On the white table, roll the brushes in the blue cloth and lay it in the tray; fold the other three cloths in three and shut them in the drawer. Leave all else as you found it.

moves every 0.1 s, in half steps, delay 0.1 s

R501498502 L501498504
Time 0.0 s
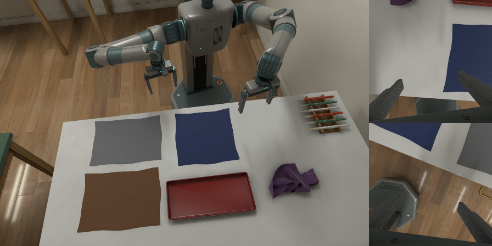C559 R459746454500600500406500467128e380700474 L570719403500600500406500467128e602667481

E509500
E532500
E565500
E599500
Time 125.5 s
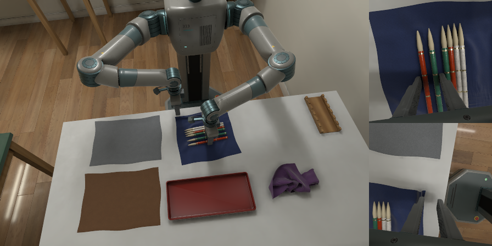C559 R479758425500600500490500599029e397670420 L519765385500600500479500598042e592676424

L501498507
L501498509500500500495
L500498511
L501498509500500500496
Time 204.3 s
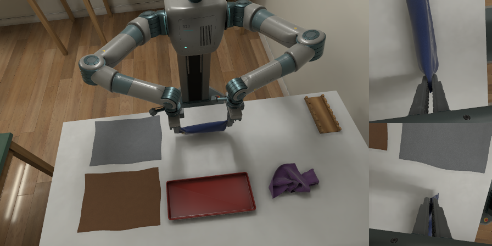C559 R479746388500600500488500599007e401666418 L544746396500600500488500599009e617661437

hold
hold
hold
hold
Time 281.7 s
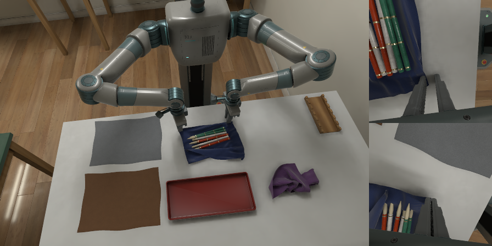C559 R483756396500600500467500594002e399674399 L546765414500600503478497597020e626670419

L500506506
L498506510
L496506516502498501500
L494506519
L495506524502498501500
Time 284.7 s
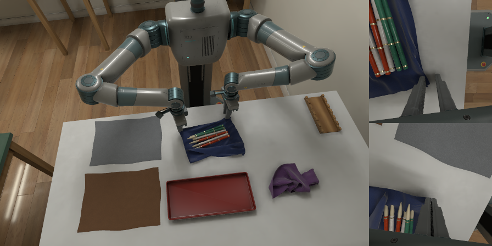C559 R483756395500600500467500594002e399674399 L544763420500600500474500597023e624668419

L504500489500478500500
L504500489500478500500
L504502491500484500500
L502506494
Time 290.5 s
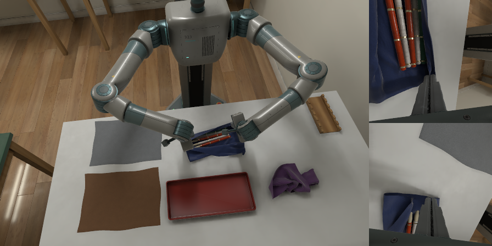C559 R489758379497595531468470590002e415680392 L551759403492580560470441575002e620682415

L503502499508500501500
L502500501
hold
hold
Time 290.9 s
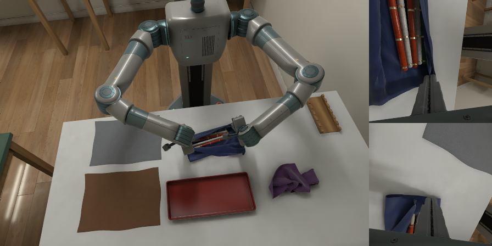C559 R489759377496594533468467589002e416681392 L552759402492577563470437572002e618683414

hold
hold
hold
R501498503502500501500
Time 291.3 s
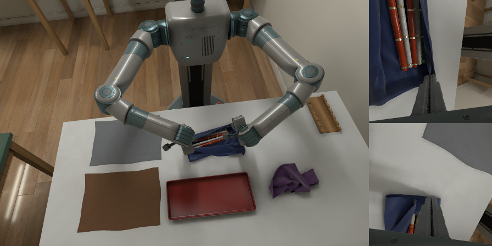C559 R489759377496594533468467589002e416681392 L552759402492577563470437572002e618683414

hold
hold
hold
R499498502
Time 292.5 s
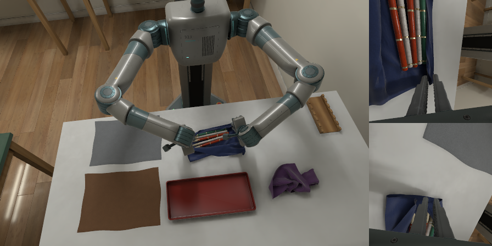C559 R489759377496594534468467589012e416680392 L552759402492577563470437572013e618683414

R500490500 L501490498
R500488500 L501490496
R500484500 L502486494
R501480498500500500505 L501478492500500500505
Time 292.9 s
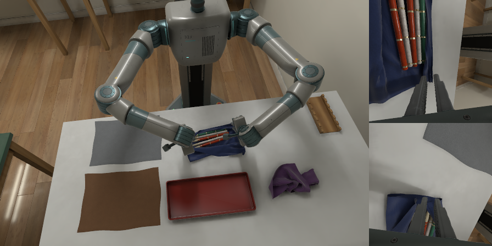C559 R489758377496594534468466589016e417680392 L552757401492577563470437572017e618682414

R501474496 L500470489
R500468494 L502464486
R501466492 L501464481
R501468492 L504464478
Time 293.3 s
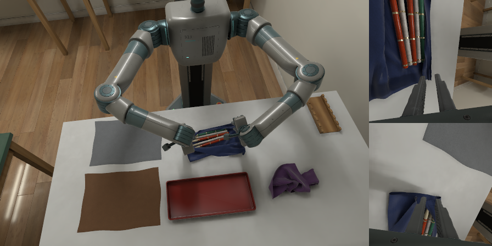C559 R490754376496594534468466589021e417678392 L552753399492577564470437572022e617680413

R500472489497500501500 L503470475498500499500e483482493
R501476487494500500500 L506476474492500499500
R500480483486500498500 L507482471484500498500
R499482480479500498503 L510486470475500497500
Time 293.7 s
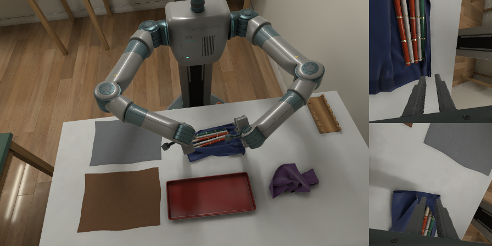C559 R490750374496594533468468589021e417675392 L553749395492578562470439573022e616677413

R498484478473500498500 L512486466467500495500
R496484477469500496500 L514488465463500496500
R497486475467500495500e476474512 L513490467459500494500
R496488477467500495500 L513490467459500494500
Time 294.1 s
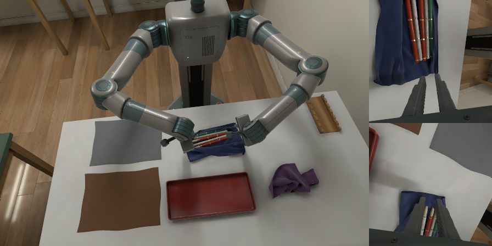C559 R489747370497598519468482593024e413672393 L555747389494588548469453583022e620671416

R497490480471500497500 L511492472463500496500e522466520
R498490484475500497500 L510492476468500498500
R498492488482500497500 L507494483477500497500
hold
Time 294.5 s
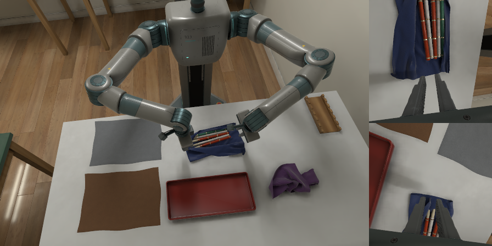C559 R489746366499600503468497595024e410669395 L556746384496596529468471590022e624666419

L501498498494500500500
hold
hold
hold
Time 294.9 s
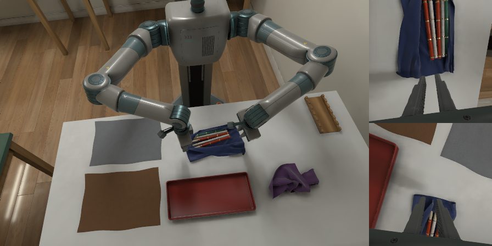C559 R489746365500600500468500595024e409668396 L557746383497597525468475591022e624665420

R507500516501500498500 L497500514496502499500
R511500530501500496500 L491504527492502499500
R520502547500500494500 L486510540487502499500
R524500557500500494500 L482512549486502498500
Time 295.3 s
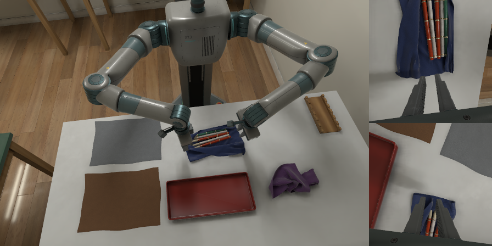C559 R490746368501600500468500595024e409669396 L556746386497597523469477592022e625665421

R528502565501500492500 L480514555483502500500
R530502566501500492500 L478514556483504500500e513488512
R528504563502500490500 L480516555483504500500
R529504557501500492500 L482516551486504498500
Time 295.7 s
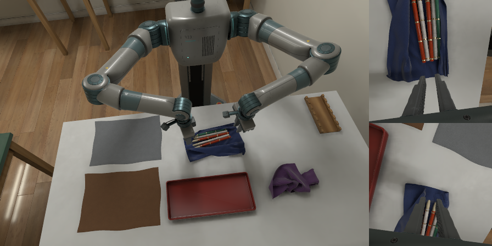C559 R494746378505600500468502595024e408669396 L553749394498599514470486594022e628663423

R529506551501500492500 L487516544487504499500
R529508546502498494500 L489518539489504500500
R529512542502498494500e511508494 L490520535489504500500
R530516538500496494500e514510493 L491520533492502499500
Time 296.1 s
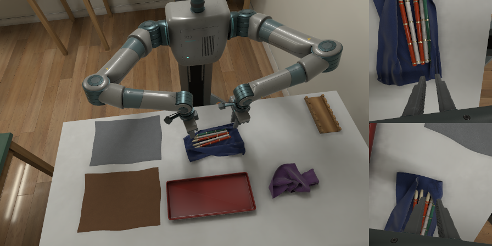C559 R499748385509600501467502595024e409671395 L551752400499600506472494596022e629663423

R528518533500496494500e514512493 L492520531492502499500
R526518532500496494500 L493518527492504499500
R522514526 L495516524
R517512522500496496500 L497512518494502500500
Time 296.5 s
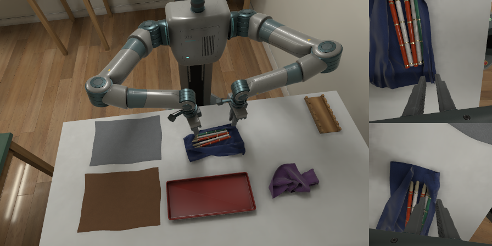C559 R503751390512599501466503594024e411672394 L549755405500600502473498596022e629663423

L497508512
R505504509
hold
hold
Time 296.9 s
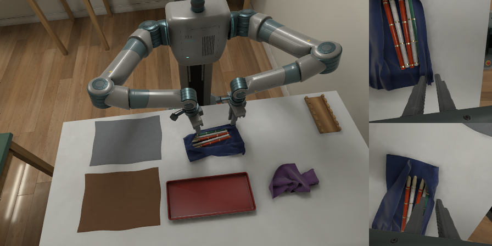C559 R505752392514599501464504593024e412673394 L549757406500600499474500597022e629664423

hold
L501504503
L501508503
L503516503
L503518503
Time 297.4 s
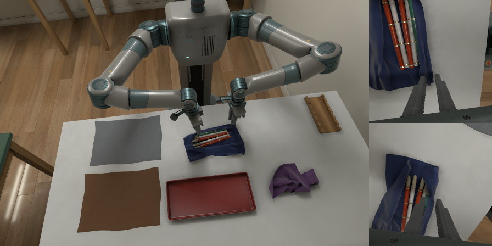C559 R505752392514599501464504593024e412673394 L549758407500600500474500597022e629665423

L503522503
L503520503
L503518503
L503514503
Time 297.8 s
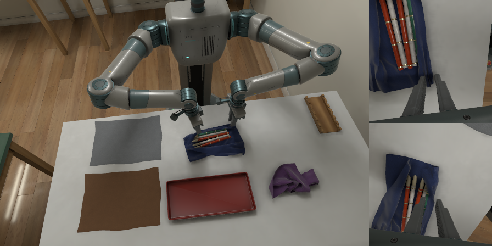C559 R505752392514599501464504593024e412673394 L550761407500600500474500597022e629667422

L501510503
hold
hold
hold
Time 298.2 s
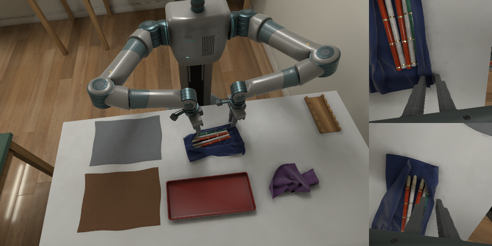C559 R505752392514599501464504593024e412673394 L550763407500600500474500597022e629668422

hold
L501498498500500500489
L502498494500500500479
L503496493
L502498494
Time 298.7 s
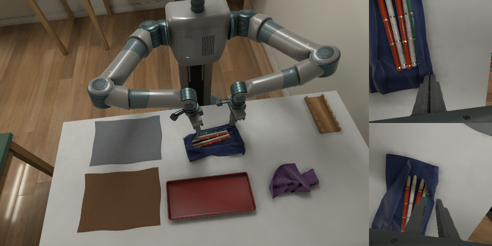C559 R505752392514599501464504593024e412673394 L550763406500600500474500597002e629668422

L501498496
hold
hold
L499498502
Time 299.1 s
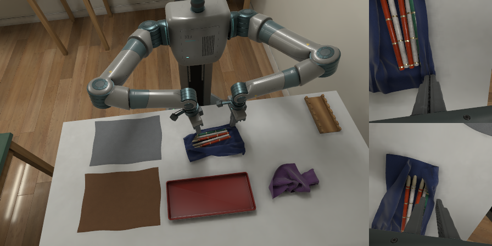C559 R505752392514599501464504593024e412673394 L551763405500600500474500597002e629668422

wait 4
L499492502
L500486504
L500478506500498500500
L499476508500496500500
L500474506
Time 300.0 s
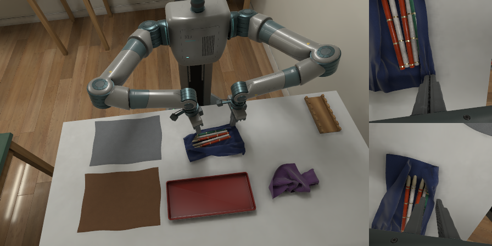C559 R505752392514599501464504593024e412673394 L551761406500600500473500596002e630667423

L500472506500494500500
L501472503503494499500
L499472502506494500500
L503476499508496501500e499486504
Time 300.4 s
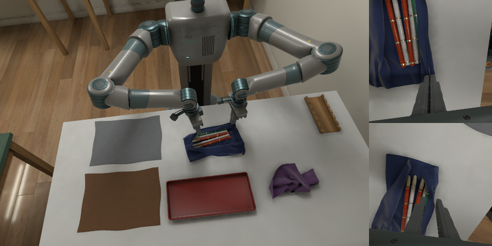C559 R505752392514599501464504593024e412673394 L551757406500600500471500596002e630664424

L503476499513496501500
L503480497513496501500
L501482498510496502500
L500488500506498500500
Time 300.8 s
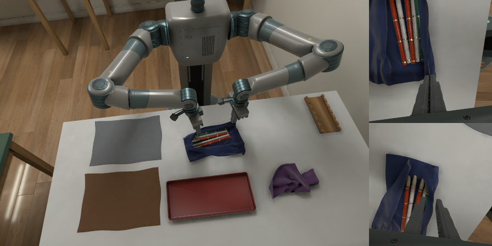C559 R505752392514599501464504593024e412673394 L551753406499600506468494595002e630663424

L500492500
hold
hold
L499498502
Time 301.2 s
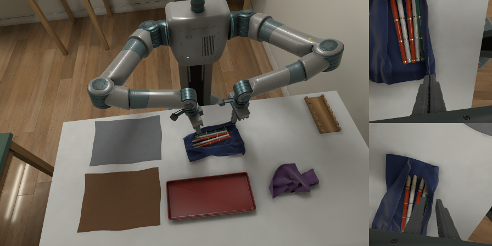C559 R505752392514599501464504593024e412673394 L551752405499600509468492594002e630662424

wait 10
L501500498506500502500
L503500493510500502500
L507500488516500502500
L509500484519500501500
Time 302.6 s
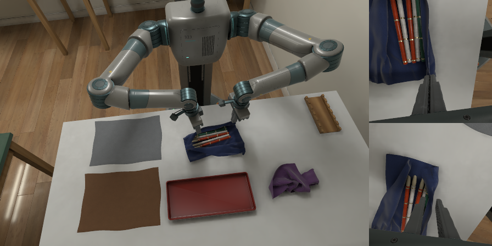C559 R505752392514599501464504593024e412673394 L551752405498599512468488594002e630664424

L507502481523500503500
L507502481525500503500
L507502481526500504500
L509502482526500504500
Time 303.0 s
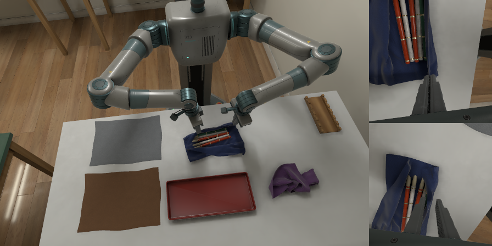C559 R505752392514599501464504593024e412673394 L553753402497597523468478592002e629666423

L509506484527500502500
L506508485529500503500
L505512487533500503500
L505514487535500503500e459542468
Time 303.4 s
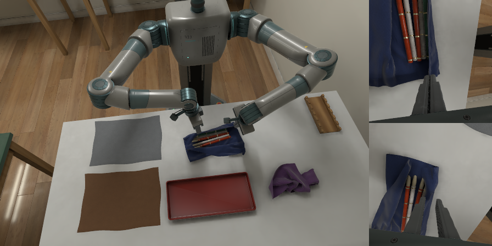C559 R505752392514599501464504593024e412673394 L554754399495592539469461587002e625673419

L505518487535500503500e458544470
L504518489533500505500e454544469
L504516491529500503500
L503512493523500503500
